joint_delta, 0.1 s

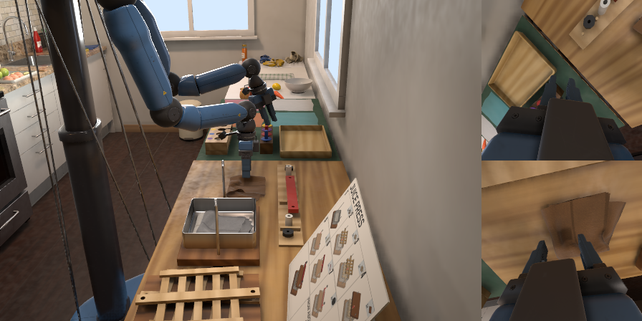R joints -32 12 73 -3 -88 44, 437 -9 50, -2 -7 -100, -20 -98 7, 62. L joints -1 10 96 3 -85 -68, 568 193 172, 33 -6 -94, -89 -35 -29, 23. Torso joints 842. Base. Camera 232 -1426 709, 12 91 -40, 99 -14 -3

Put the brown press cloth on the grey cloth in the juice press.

R500500494501511500500 B500500500
